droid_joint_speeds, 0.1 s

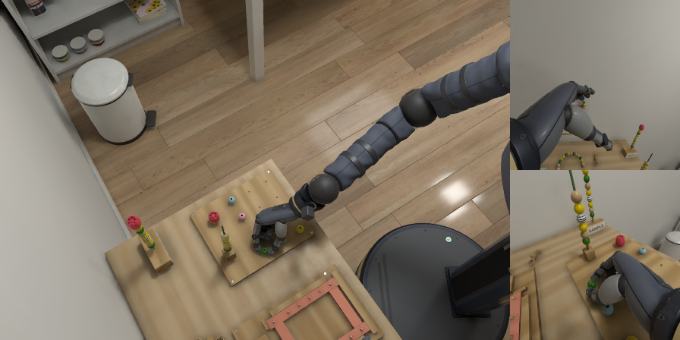R joints 28 14 -51 75 5 -33 88, 609 14 15, 20 66 -72, 96 -29 0, 7, tips 15 30 124, 16 61 126, 7 44 70, -9 40 63, -21 39 56. L joints 2 18 30 143 39 -63 51, 479 311 410, 75 -54 -38, -66 -62 -42, 96, tips 15 12 123, 21 -106 124, 4 -106 125, -13 -107 122, -28 -104 102. Torso joints 789. Base. Camera 595 351 1154, 3 -44 -90, -100 -2 -3

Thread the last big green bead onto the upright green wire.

[0.03, 0.07, 0.02, 0.27, 0.09, -0.23, -0.04, 1.00, 0.000, 0.000, 0.000, 0.000, 0.000, 0.000, 0.000, 0.000, 0.000, 0.000, 0.000, 0.000, 0.000, 0.000, 0.000, 0.00, 0.00, 0.00, 0.00, 0.00, 0.00, 0.00, 0.00, 0.000, 0.000, 0.000, 0.000, 0.000, 0.000, 0.000, 0.000, 0.000, 0.000, 0.000, 0.000, 0.000, 0.000, 0.000, 0.000, 0.000, 0.000, 0.00]
